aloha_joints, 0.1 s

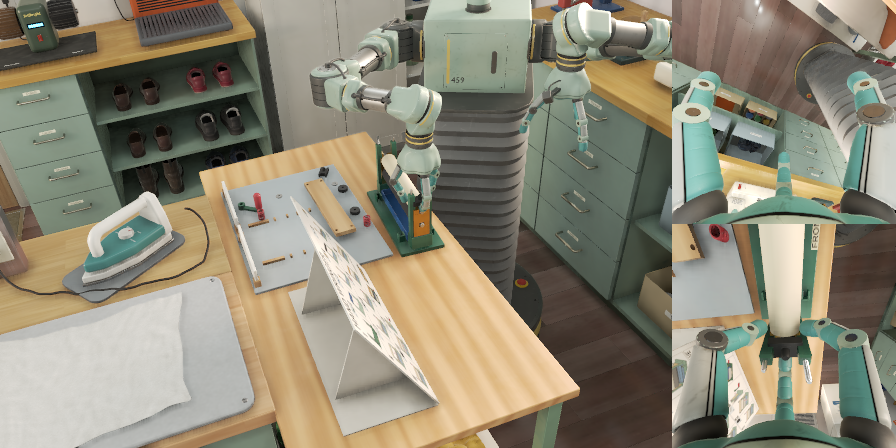R joints 94 21 -86 84 -128 120 116, 546 -97 1040, -2 -3 -100, 8 100 -3, 45, tips 0 -30 147, 27 15 146, -26 16 147. L joints 109 47 -81 117 -115 130 -62, 400 211 1154, 0 0 -100, 0 -100 0, 142, tips 0 82 147, 71 -41 147, -71 -41 147. Torso joints 400. Base. Camera 1751 65 1875, -77 -23 -59, -23 97 -9
[1.899, 0.813, -1.416, 2.051, -2.000, 2.267, -1.086, 1.00, 0.000, 0.082, 0.147, 0.071, -0.041, 0.147, -0.071, -0.041, 0.147, 1.637, 0.374, -1.501, 1.462, -2.242, 2.103, 2.021, 0.31, 0.000, -0.030, 0.147, 0.027, 0.015, 0.146, -0.026, 0.016, 0.147, 0.400, 0.000, 0.000, 0.000]

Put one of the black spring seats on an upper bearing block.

[1.899, 0.813, -1.416, 2.051, -2.000, 2.267, -1.086, 1.00, 0.000, 0.082, 0.147, 0.071, -0.041, 0.147, -0.071, -0.041, 0.147, 1.637, 0.374, -1.501, 1.462, -2.242, 2.103, 2.020, 0.36, 0.000, -0.036, 0.147, 0.031, 0.018, 0.147, -0.031, 0.018, 0.147, 0.400, 0.000, 0.000, 0.001]
